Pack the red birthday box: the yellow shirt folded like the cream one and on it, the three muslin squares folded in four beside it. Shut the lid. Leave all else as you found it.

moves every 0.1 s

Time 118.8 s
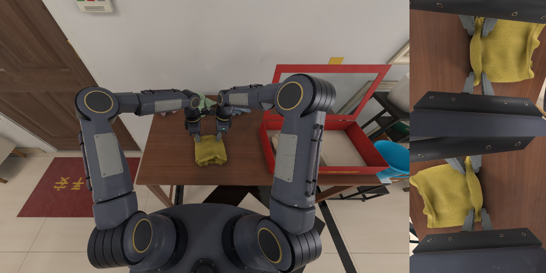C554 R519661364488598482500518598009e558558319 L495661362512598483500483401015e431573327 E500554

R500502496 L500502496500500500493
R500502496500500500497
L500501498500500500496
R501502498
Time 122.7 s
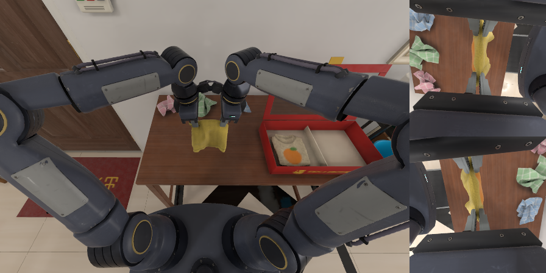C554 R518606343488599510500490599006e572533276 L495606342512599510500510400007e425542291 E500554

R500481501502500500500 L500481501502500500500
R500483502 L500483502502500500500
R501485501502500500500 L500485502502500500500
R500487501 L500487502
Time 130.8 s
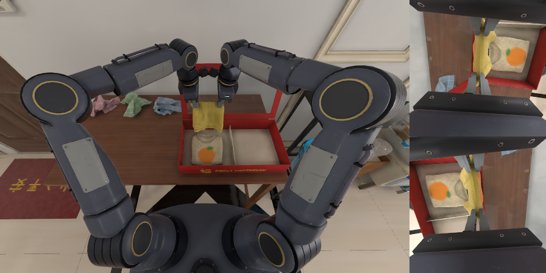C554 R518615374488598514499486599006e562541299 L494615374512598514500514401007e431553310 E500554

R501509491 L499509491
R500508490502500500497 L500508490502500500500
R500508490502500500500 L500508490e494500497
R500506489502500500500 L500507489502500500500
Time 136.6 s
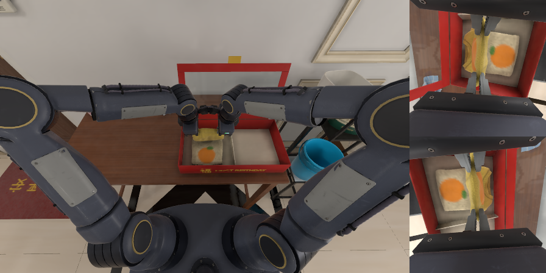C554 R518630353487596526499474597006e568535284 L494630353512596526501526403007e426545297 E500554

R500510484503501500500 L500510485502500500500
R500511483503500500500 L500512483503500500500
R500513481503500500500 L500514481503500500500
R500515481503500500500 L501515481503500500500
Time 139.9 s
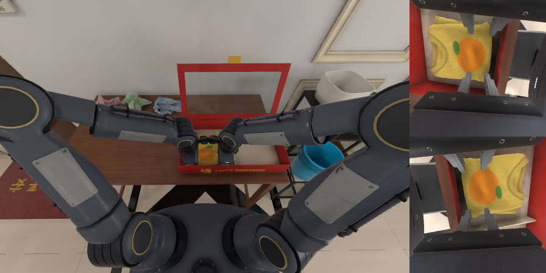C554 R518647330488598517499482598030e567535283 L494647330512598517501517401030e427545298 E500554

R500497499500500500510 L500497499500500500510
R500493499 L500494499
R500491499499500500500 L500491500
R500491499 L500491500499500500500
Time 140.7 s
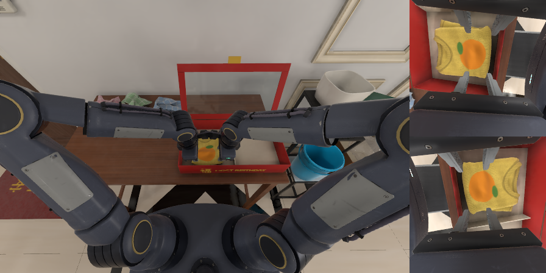C554 R519640330487598516499484599040e570534279 L493640330512598516501516401040e425543294 E500554

R501487500499500500500 L500486500
R500485500499500500500 L499485501
R501484500499500500500 L499485501499499500500
R502484500499501500500 L498484501499498500500
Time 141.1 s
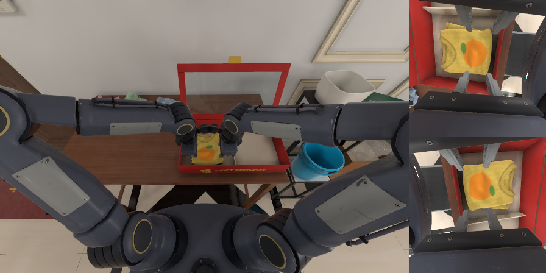C554 R519635331487598514499485599040e573533276 L493635330512598514501514401040e424542291 E500554

R504483502498506502500 L495483502499494499500
R507482502498512503500 L489482503499489497500
R513480504499514503500 L480480506499486496500
R517480506499515504500 L473479508499485496500
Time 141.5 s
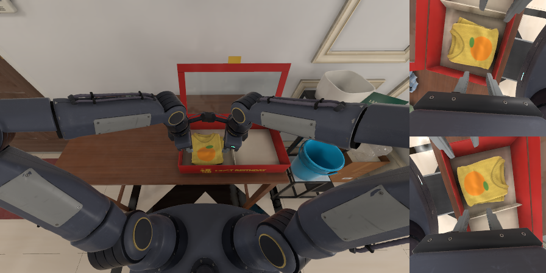C554 R523626332485598514516488598040e576533271 L487626333514598515518512402040e421539282 E500554

R521480507499516504500 L467480510499484496500
R524481508499516504500 L463481512499484496500
R524483509499515504500 L462483511498485497500
R523484509498515503500 L463484511498485497500
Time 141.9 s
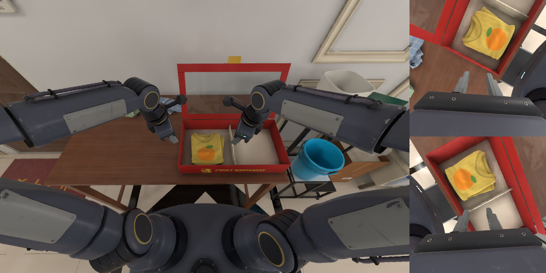C554 R533618336483597516540492591040e579533264 L471618338516597516541508409040e420536268 E500554

R521487508498515503500 L466486510499485497500
R519489508499515503500 L470489507500485497500
R516491507500515503500 L474491505500484497500
R514492507500516504500 L477492505500484496500
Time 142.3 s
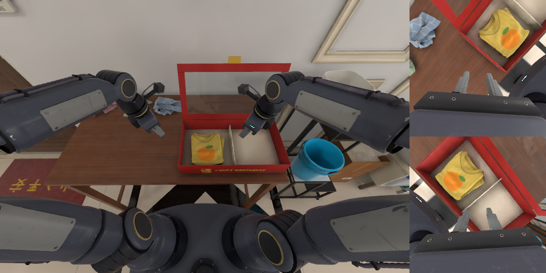C554 R541614340482597519560496580040e581534261 L459614341517597519562505421040e422535260 E500554

R513493506500515503500 L479493505500485497500
R512494506500514503500 L481494504500486497500
R511495505500512503500 L484495503500488497500
R510496505500511502500 L485496503500489498500
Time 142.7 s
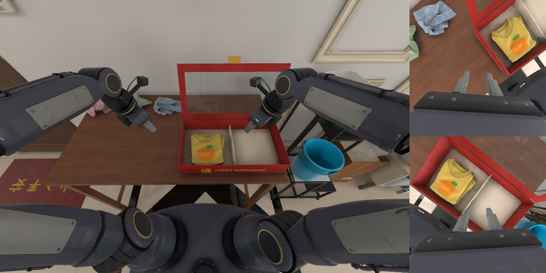C554 R546612343481596522575499567040e581534259 L451611344518596523576501435040e423534257 E500554

R508496505500510502500 L486496502500490498500
R507497504500510502500 L487497501500490498500
R507497503500509502500 L489497501500491498500
R507498503500508501500 L491498501500493499500
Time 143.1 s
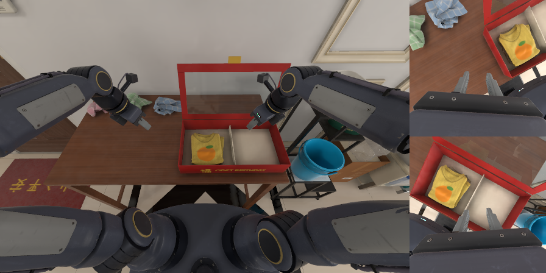C554 R549610345482595524583502555040e582534259 L446610345517595525584499446040e424534255 E500554

R506498503500507501500 L492498501500493499500
R504499503500506501500 L492499501500494499500
R503499501 L495499500500496499500
hold
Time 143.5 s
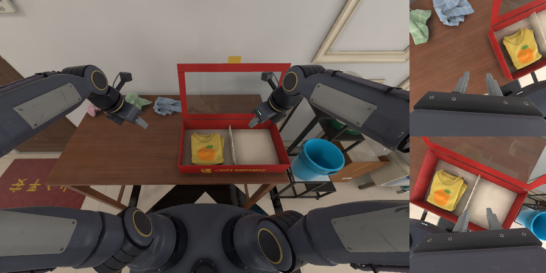C554 R551610346483595525587503549040e582534259 L443610345517595526588498452040e424534255 E500554

R500499499 L500499499
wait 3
B500502500
B500509500
B501519500
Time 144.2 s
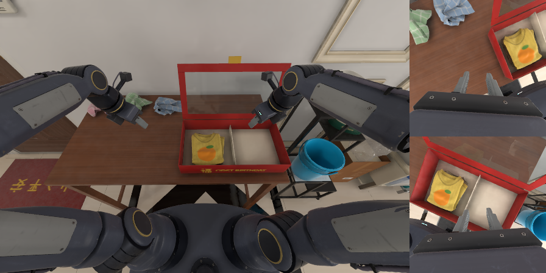C554 R550610346483595525587503550040e580534259 L443610345516595526588498452040e423534255 E500554

B502530500
B502539500
B503548500
B503553501
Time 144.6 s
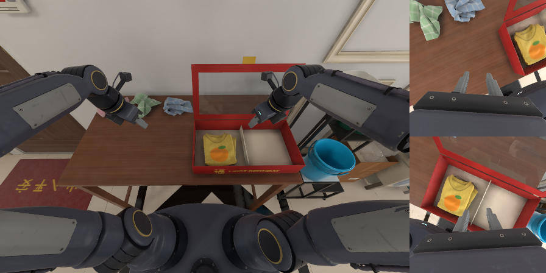C554 R550610346483595525587503550040e582534259 L443610345516595526588498452040e424534255 E500554

B503560501
B503564501
B504567500
B504570500
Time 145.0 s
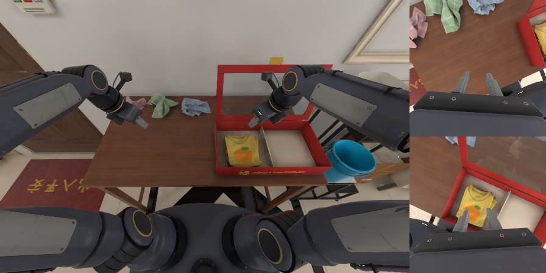C554 R550610346483595525587503550040e581534259 L443610345516595526588498452040e424534255 E500554

B503569501
B503568501
B503562500
B504559500
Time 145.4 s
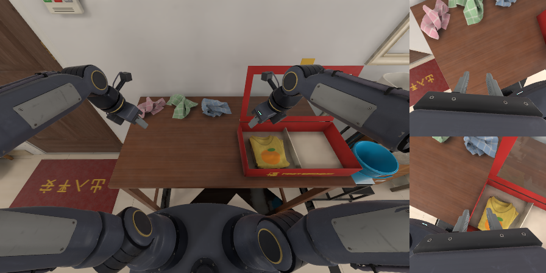C554 R550610346483595525587502550040e582534259 L443610345517595526588498452040e424534255 E500554

B503552501
B502544501
B502535500
B502526500
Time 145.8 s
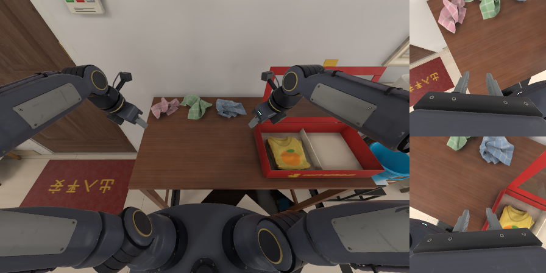C554 R551610346483595525587502550040e582534259 L443610345517595526588497452040e425534255 E500554

B501516500
B500506500
hold
hold
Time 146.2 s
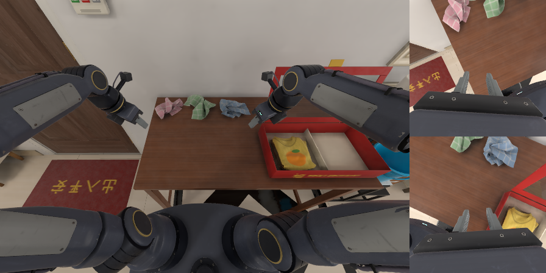C554 R551610346483595525587503550040e582534259 L443610345517595526588498452040e424534255 E500554

hold
R499500500500500500491
R495501502500501500500
R489502506500503500500
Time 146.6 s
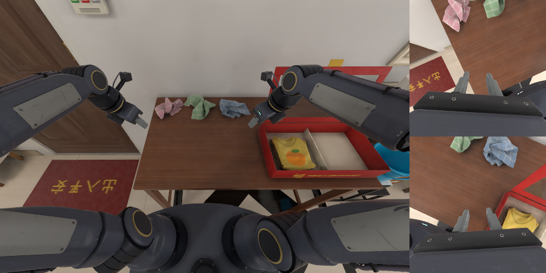C554 R550611347483595525587503549040e581534260 L443610345516595526588498452040e424534255 E500554

R485504508499504500500
R485505509499504500500
R483505510499504500500
R481506512499504499500
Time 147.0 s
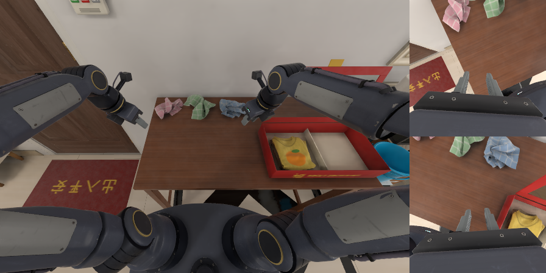C554 R544612350484596525589503545031e579533267 L443610345516595526588498452040e424534255 E500554

R479507515499505499500
R477508516499506500500
R475510517499506500500
R473512519499507500500
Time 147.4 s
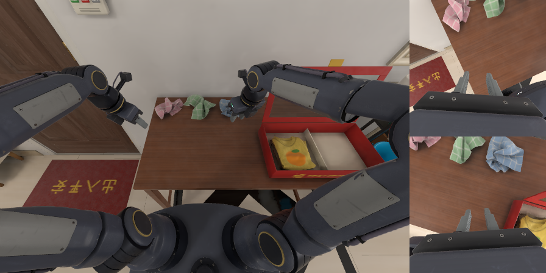C554 R533617358488596524593503536031e573534278 L443610345516595526588498452040e424534255 E500554

R471513521498508500500
R470514523498508499500
R470516525498508499500
R470517526498508500500
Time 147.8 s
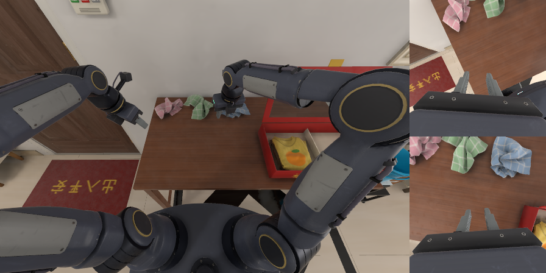C554 R520623369492597521597503524031e562538293 L443610345516595526588498452040e425534255 E500554

R470518525499508500500
R471519526499507499500
R473519526499506499500
R475520526499505499500
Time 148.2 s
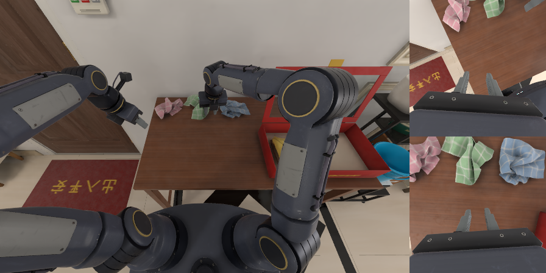C554 R508632380495598519599502514031e549546307 L443610345516595526588498452040e425534254 E500554

R477519524500504499500
R478518522500504500500
R481517520500504500500
R483517520500504500500
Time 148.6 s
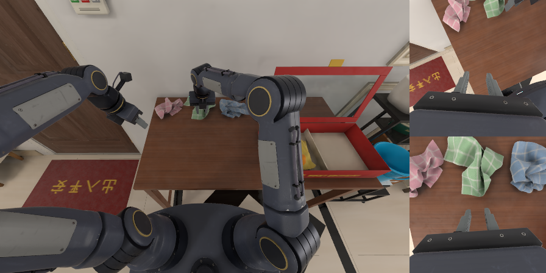C554 R498640390497598518600501508031e539556316 L443610345516595526588498452040e425534254 E500554

R486516517500503499500
R488514515500503499500
R490512513500503500500
R491511512500502500500
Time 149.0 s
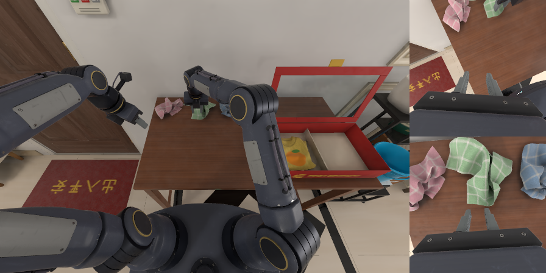C554 R492646397499598518600500503031e531566322 L443610345517595526588498452040e425534254 E500554

R492510511500502500500
R493508509500502500500
R497505505
hold
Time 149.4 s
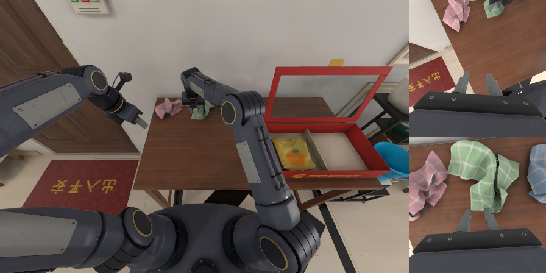C554 R489650401500599517600500500031e528573325 L443610345517595526588498452040e425534254 E500554

hold
hold
hold
R500502499500501500500
R501506500500502500500
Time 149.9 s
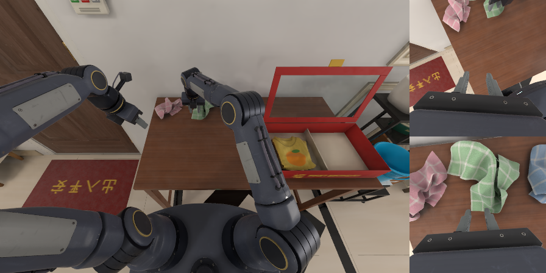C554 R489651401500599517600500500031e528573326 L443610345517595526588498452040e425534254 E500554

R501511500499503501500
R502514500498504501500
R501516500498504501500
R502515500499504501500
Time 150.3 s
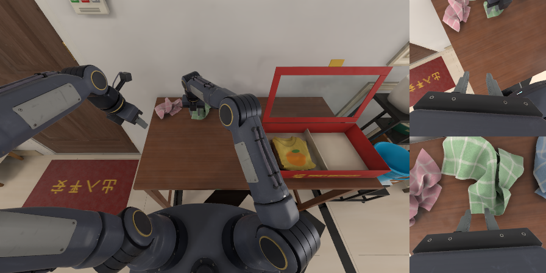C554 R489657402500599515600501494031e527577327 L443610345517595526588498452040e425534254 E500554

R502513500499504501500
R502508499
R501504499500502500500
hold
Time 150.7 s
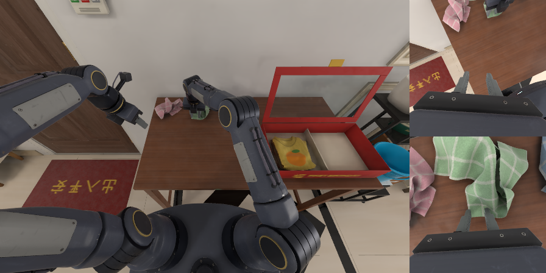C554 R490661402500599514599501490031e527579328 L443610345517595526588498452040e425534254 E500554

hold
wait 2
R501500499
R501502499
R501503500
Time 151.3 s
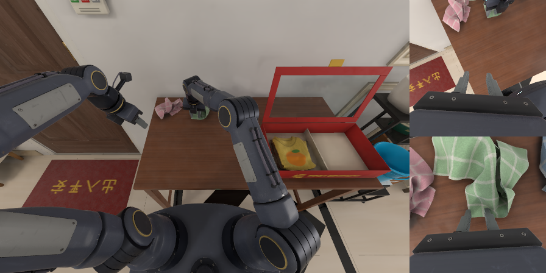C554 R490661402500599514599501490031e526579328 L443610345517595526588498452040e425534254 E500554

R501503500
R500502500500500500497
R500503499500500500508
hold
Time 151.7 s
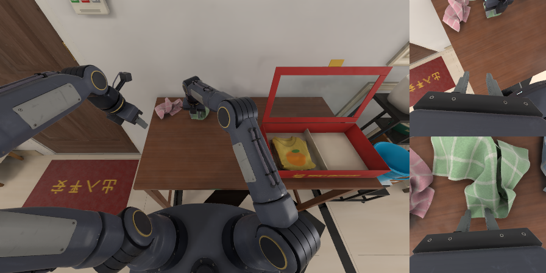C554 R490662402501599514599501490031e526580329 L443610345517595526588498452040e425534254 E500554

hold
hold
L501499499
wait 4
R501503499500500501491
R502502499
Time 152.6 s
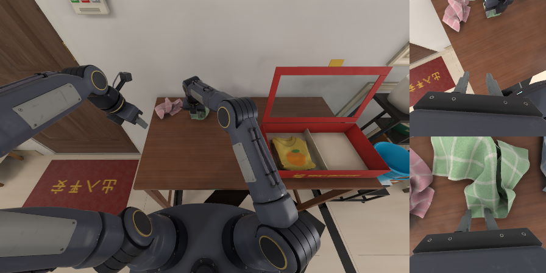C554 R490662402501599514599501490029e526580329 L443610345517595526588498452040e425534255 E500554

hold
R503502499
R502503498500499501491
R503503498
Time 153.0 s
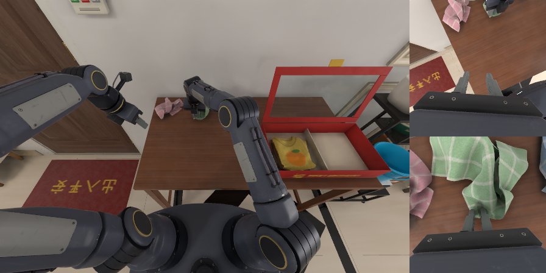C554 R490662402500599514599501490013e527580329 L443610345517595526588498452040e425534254 E500554

R502503498500500500495
R503503498
R502502498500500500497
R503503498
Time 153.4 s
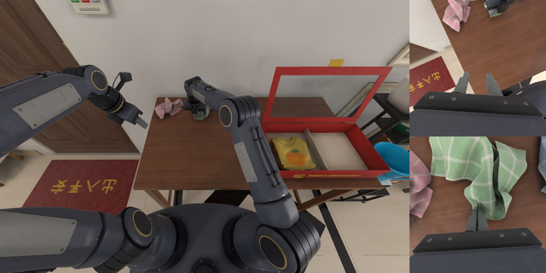C554 R491662402500599514599502490002e527579329 L443610345517595526588498452040e425534254 E500554

hold
hold
R503502499
hold
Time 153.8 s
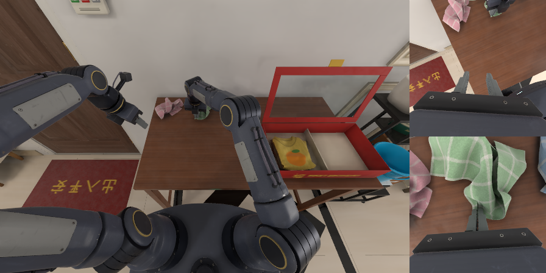C554 R491662402500599514599502490002e528579329 L443610345517595526588498452040e425534254 E500554

R502503499
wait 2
R502501497 L501500500500500500491
R502498495 L501500500500499500500
R502496494499499500500 L501500500
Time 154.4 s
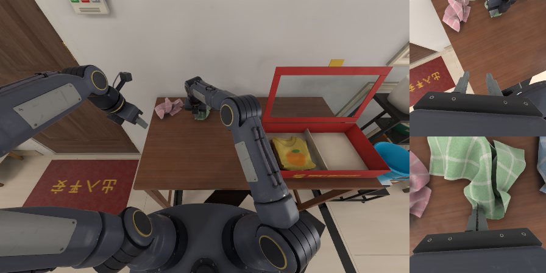C554 R492662401500599514599501490002e528578328 L443610345517595526588497453036e425534255 E500554

R501494493 L501500499500499500500
R501494492500499500500 L501501500
R501494492 L501501501500499499500
R501495490500499500500 L501502502500498499500
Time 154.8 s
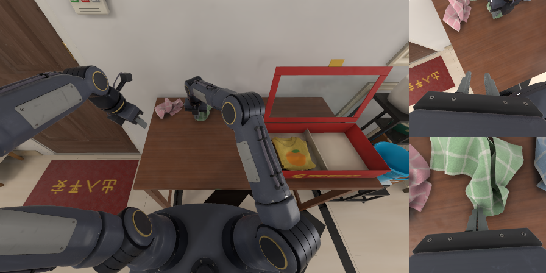C554 R492660398500599514600501491002e529574327 L443611346517595526589497454031e424534255 E500554

R501497487499499500500 L501503502499498500500
R501497484 L502503504499498500500
R502498481498499500500 L503503506499497500500
R502498478 L504505508499497500500
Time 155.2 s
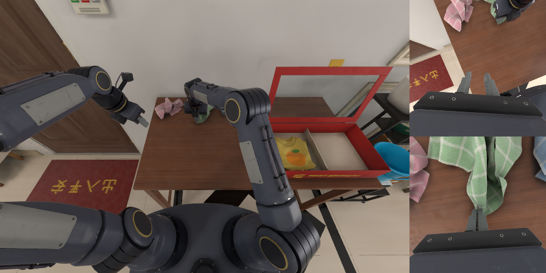C554 R492659392500599512600501493002e530569324 L444613348516595525590496457031e422535259 E500554

R502498475498499500500 L505506509498497500500
R502498470498499499500 L505507512498497501500
R502498468498499500500 L506508514498496501500
R502499466497499500500 L507509515498496500500
